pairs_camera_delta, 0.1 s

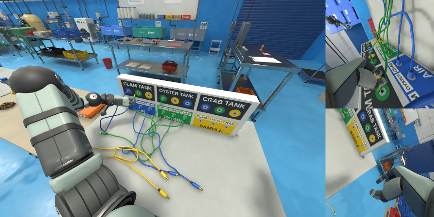R 465 146 273, 20 76 62, 17 -65 74, 11, tips 13 22 104, 13 56 105, 5 36 62, -8 34 55. L -181 -39 655, 37 -15 91, -92 -19 34, 0, tips 12 -31 105, 14 -45 106, 6 -37 53, -9 -36 47. Base. Head 35 41. Camera 1369, 0 -75 -66

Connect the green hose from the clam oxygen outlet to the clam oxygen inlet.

R: position x=+0 y=+0 z=+0 grip=+1 thumb thumb_x=+0 thumb_y=-1 thumb_z=+0 index index_x=+0 index_y=+1 index_z=+0 middle middle_x=+0 middle_y=+0 middle_z=+1 ring ring_x=+0 ring_y=+0 ring_z=+0 | L: position x=+1 y=+0 z=+3 rotation rx=-0.1 ry=-0.1 rz=+0.0 thumb thumb_x=+3 thumb_y=-24 thumb_z=-10 index index_x=+5 index_y=+25 index_z=-12 middle middle_x=+0 middle_y=+0 middle_z=+0 ring ring_x=+0 ring_y=+0 ring_z=+0 | base forward=+0 left=+0 turn_left=+0.0
